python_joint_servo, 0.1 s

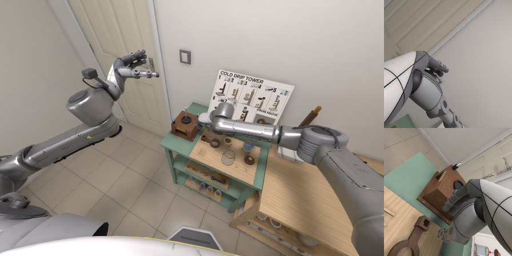R joints 62 29 -80 87 48 -41 7, 691 31 122, 24 -12 -96, 34 94 -4, 38, tips 14 24 134, 25 78 136, 7 78 135, -11 43 71. L joints 15 64 -21 139 -14 -45 158, 580 245 543, 64 -77 1, -76 -64 -14, 104, tips 9 10 133, 25 -112 135, 7 -113 135, -11 -113 131. Torso joints 832. Base. Camera 134 16 748, 65 11 -75, 17 -99 0
right.servo_j([1.090, 0.502, -1.401, 1.514, 0.831, -0.724, 0.129])
right.gripper.move(0.038)
right.move_thumb(0.014, 0.024, 0.134)
right.move_index(0.025, 0.078, 0.136)
right.move_middle(0.007, 0.078, 0.135)
right.move_ring(-0.011, 0.043, 0.071)
left.servo_j([0.254, 1.109, -0.371, 2.426, -0.241, -0.792, 2.756])
left.gripper.move(0.104)
left.move_thumb(0.009, 0.010, 0.133)
left.move_index(0.025, -0.112, 0.135)
left.move_middle(0.007, -0.113, 0.135)
left.move_ring(-0.011, -0.113, 0.131)
torso.move(0.832)
base.move(0.000, 0.000, 0.000)

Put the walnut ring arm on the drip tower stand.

right.servo_j([1.061, 0.457, -1.423, 1.440, 0.808, -0.669, 0.081])
right.move_middle(0.007, 0.077, 0.136)
right.move_ring(-0.011, 0.043, 0.072)
